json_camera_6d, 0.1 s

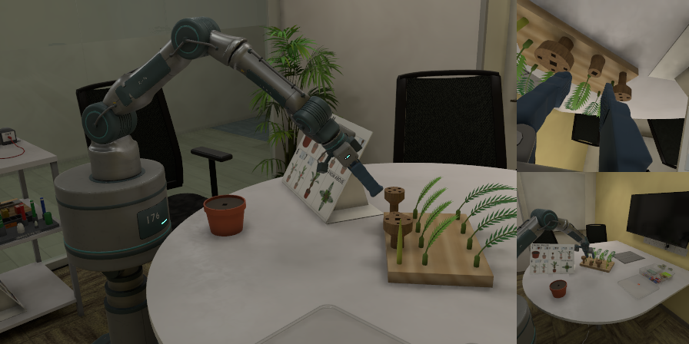R 299 33 1426, 65 71 28, -8 -30 95, 50. Base. Camera 652, -5 -95 -31
{"arm": {"position": [0.299, 0.033, 1.426], "rotation": [-0.756, 0.640, 0.137, -0.079, -0.298, 0.951], "gripper": 0.050}, "base": [0.000, 0.000, 0.000]}

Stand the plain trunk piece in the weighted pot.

{"arm": {"position": [0.328, 0.064, 1.437], "rotation": [-0.752, 0.644, 0.139, -0.077, -0.296, 0.952], "gripper": 0.050}, "base": [0.000, 0.000, 0.000]}
